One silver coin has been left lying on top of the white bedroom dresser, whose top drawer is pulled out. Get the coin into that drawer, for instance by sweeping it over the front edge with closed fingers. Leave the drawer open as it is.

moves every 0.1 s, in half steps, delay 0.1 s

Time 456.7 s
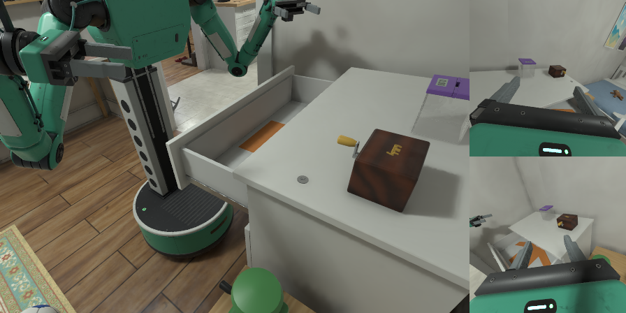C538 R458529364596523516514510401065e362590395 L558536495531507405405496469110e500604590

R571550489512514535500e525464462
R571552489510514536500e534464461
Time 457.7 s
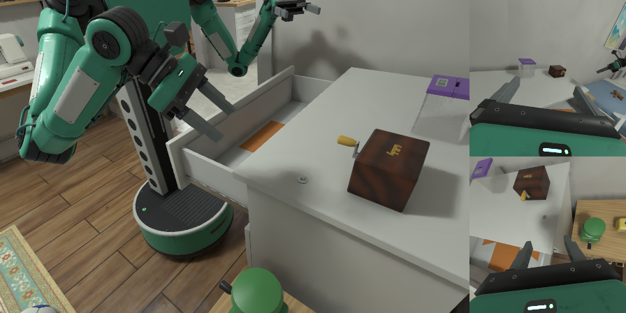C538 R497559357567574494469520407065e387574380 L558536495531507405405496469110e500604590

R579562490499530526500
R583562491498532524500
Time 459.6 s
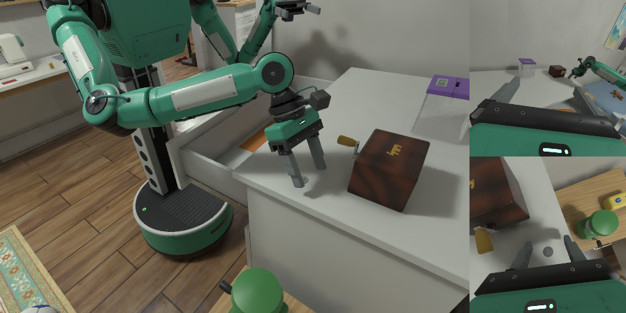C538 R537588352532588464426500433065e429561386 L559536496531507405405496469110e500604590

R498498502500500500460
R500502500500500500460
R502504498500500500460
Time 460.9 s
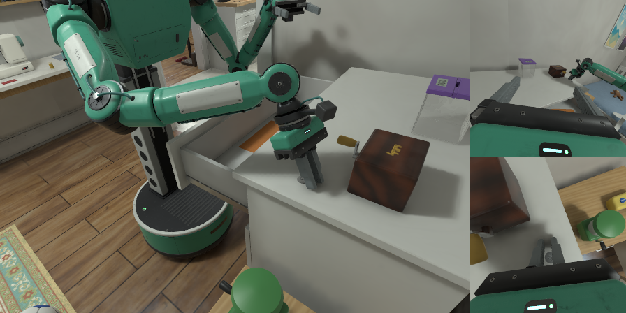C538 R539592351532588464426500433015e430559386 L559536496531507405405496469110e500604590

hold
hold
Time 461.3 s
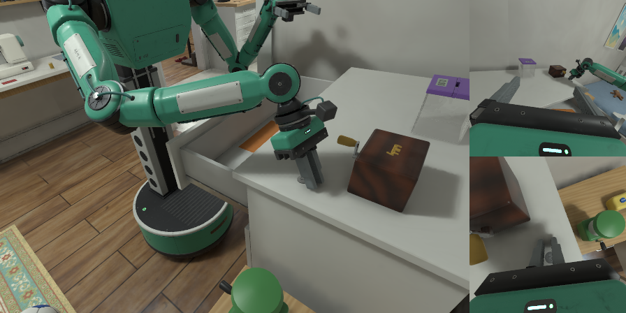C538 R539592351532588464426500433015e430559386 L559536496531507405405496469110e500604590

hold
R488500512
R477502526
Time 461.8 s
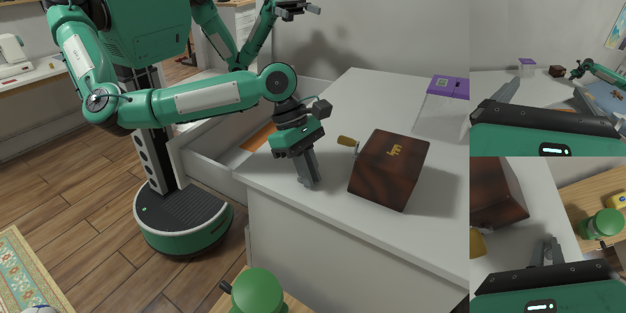C538 R538592353532588464426500433015e428560385 L559536496531507405405496469110e500604590

R463504556507506505500
R465504557507504505500
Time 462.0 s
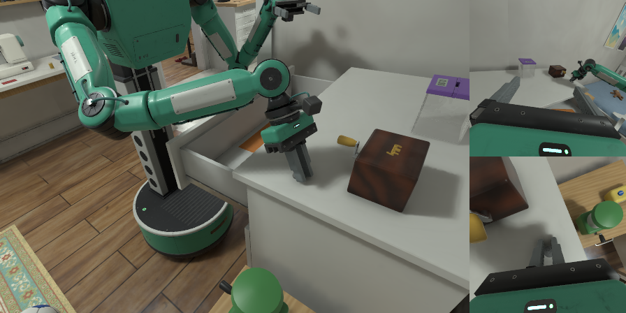C538 R534592358530588464424500435015e426562385 L558536496531507405405496469110e500604590

R465504557505504505500
R465504557505502505500
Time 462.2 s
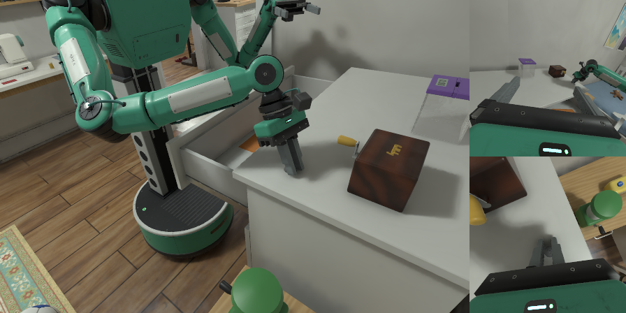C538 R531593364529589466423500436015e423564384 L559536496531507405405496469110e500604590

R465504559
R464504561506500503500e484508497
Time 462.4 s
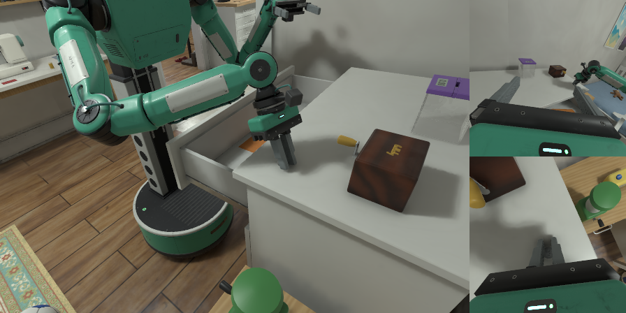C538 R527593369527590466422500437015e421566384 L559536496531507405405496469110e500604590

R467504557504500503500e483498491
R465504555503500505500e485500493
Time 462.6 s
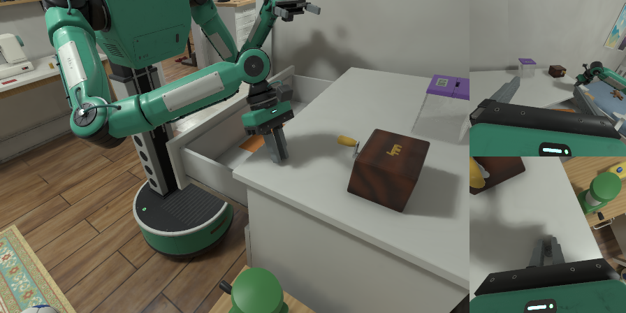C538 R524593375527591467422500437015e419567384 L558536496531507405405496469110e500604590

R465504557503498505500e485502495
R465502557504498503500e482492488
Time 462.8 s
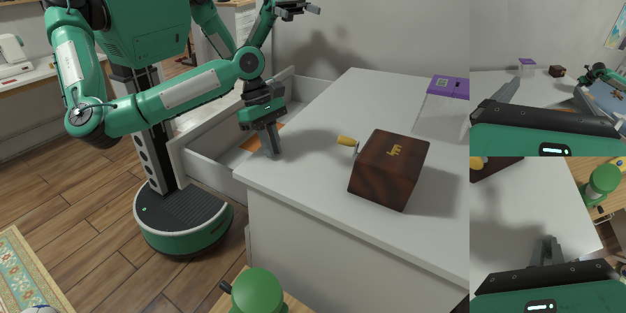C538 R520593380526591468422500438015e417567383 L559536496531507405405496469110e500604590

R468504551e486490489
R475504538
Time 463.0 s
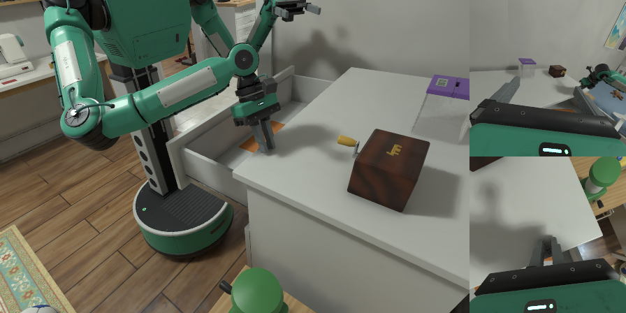C538 R517593386526591468422500437015e415566382 L559536496531507405405496469110e500604590

R484504521
hold
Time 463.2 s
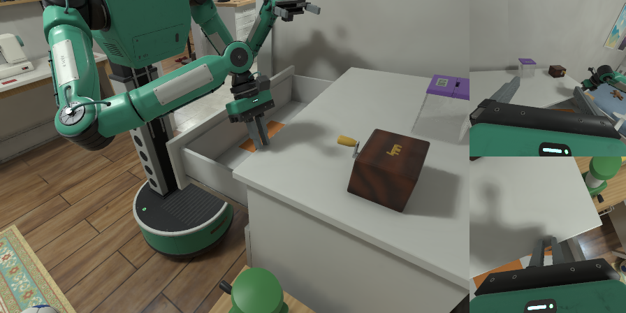C538 R514593390526591469422500437015e413566381 L558536496531507405405496469110e500604590

hold
hold
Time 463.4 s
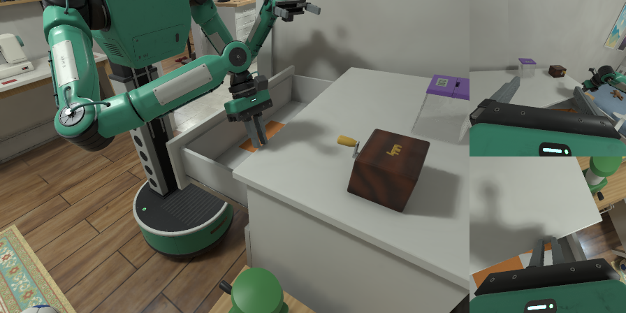C538 R513593391525592469422500437015e413566381 L559536496531507405405496469110e500604590

hold
hold
hold
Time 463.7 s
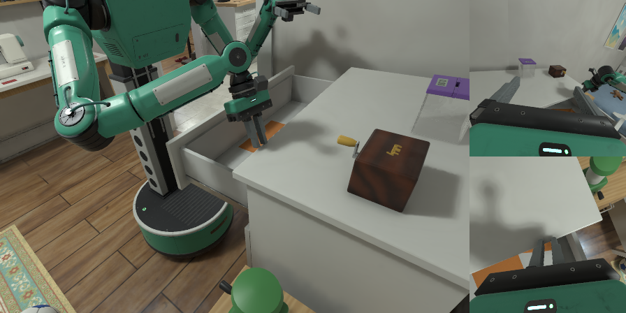C538 R513593391525592469422500437015e413566381 L559536496531507405405496469110e500604590

hold
R488474508504498499540
R475446516509498498540
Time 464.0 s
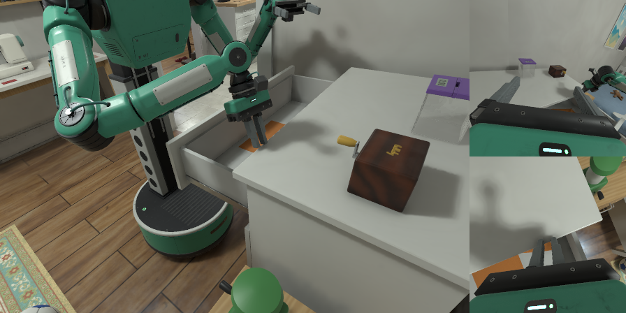C538 R513593391525592470422500437017e413566381 L559536496531507405405496469110e500604590

R461420521509498494540e479460470
R450416529511498494540e474454467
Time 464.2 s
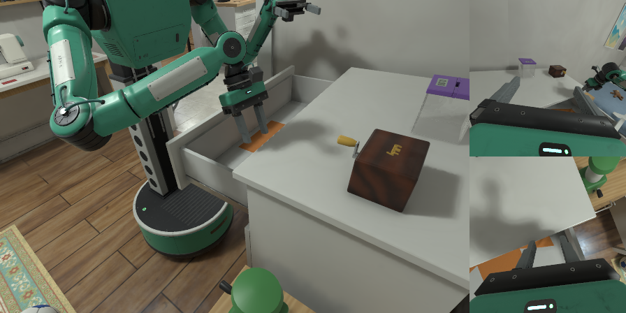C538 R510586393526593473423504436055e412565380 L559536496531507405405496469110e500604590

R443416534511498494540e471462472
R440422536511498494528e465454471
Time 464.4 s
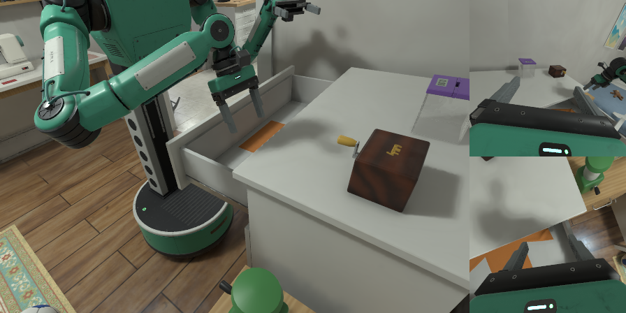C538 R504578396529593477424508436093e408560376 L559536496531507405405496469110e500604590

R447438531509498496500e468456474
R459454525509498498500e477464481
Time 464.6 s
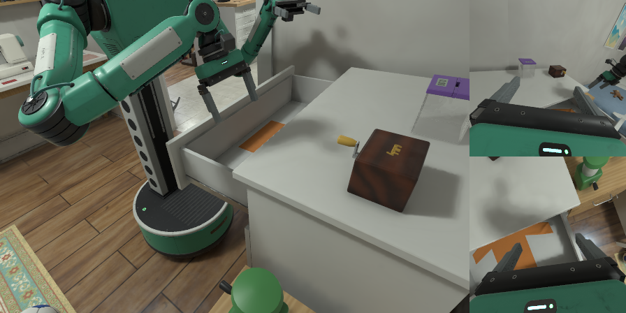C538 R498570400531593481424512436110e405556373 L559536496531507405405496469110e500604590

R477476514e488478490
R491490504
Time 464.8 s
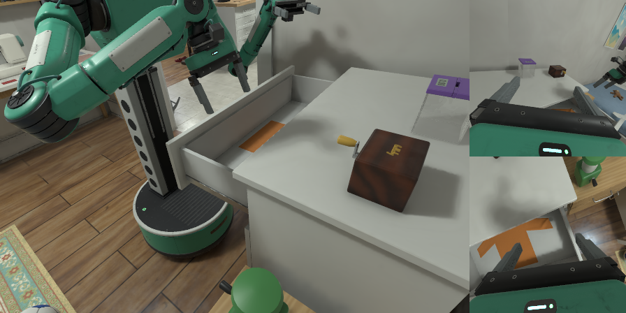C538 R495566402532593483425514435110e402552371 L558536496531507405405496469110e500604590

hold
hold
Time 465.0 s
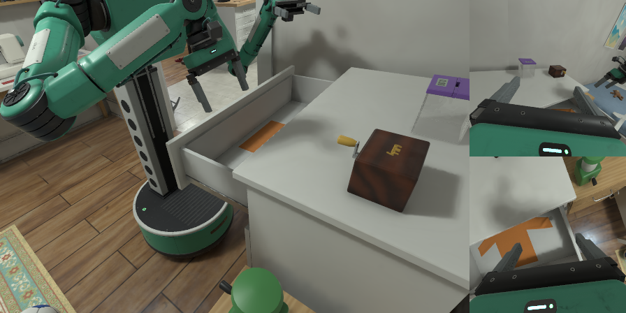C538 R494566402532593484425514435110e401550370 L559536496531507405405496469110e500604590

hold
hold
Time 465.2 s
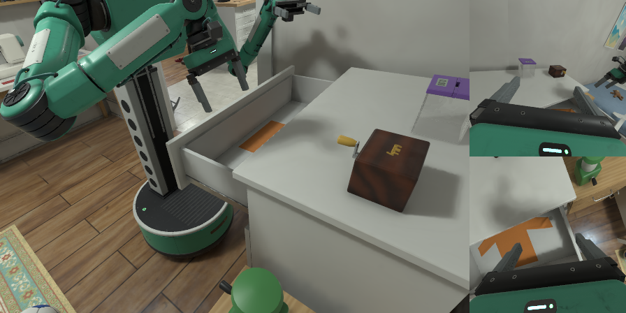C538 R494566402532593484425514435110e401550370 L559536496531507405405496469110e500604590

hold
hold
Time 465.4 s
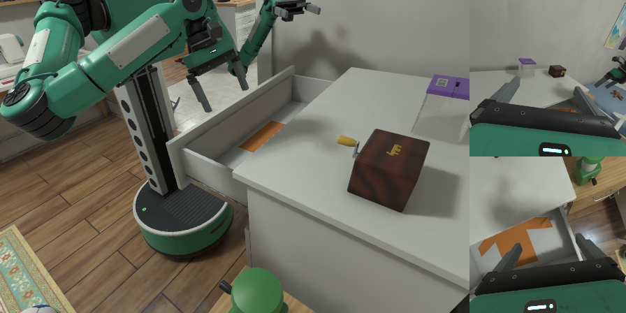C538 R494566402532593484425514435110e401550370 L559536496531507405405496469110e500604590

hold
hold
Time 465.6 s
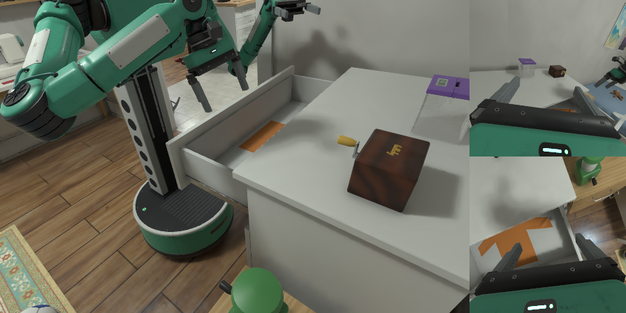C538 R494566402532593484425514435110e401550370 L559536496531507405405496469110e500604590

done
